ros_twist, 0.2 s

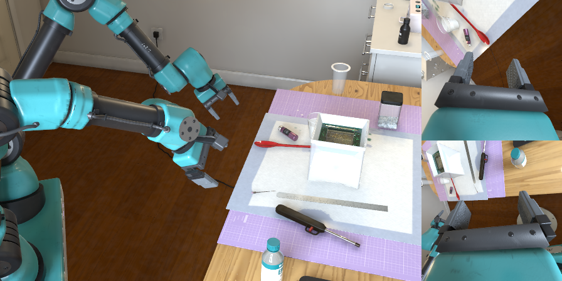R 542 -206 368, 62 6 -78, -44 -80 -41, 94. L 695 262 215, 53 -8 -84, -85 -7 -53, 67. Camera 308 -1189 1146, 19 80 -58, 97 -24 -2

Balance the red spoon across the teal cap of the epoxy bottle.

right_twist: {linear: {x: 0.000, y: 0.000, z: 0.000}, angular: {x: 0.00, y: 0.00, z: 0.00}}
right_gripper: {position: 0.094}
left_twist: {linear: {x: 0.159, y: 0.031, z: -0.099}, angular: {x: -0.59, y: 0.19, z: 0.93}}
left_gripper: {position: 0.067}
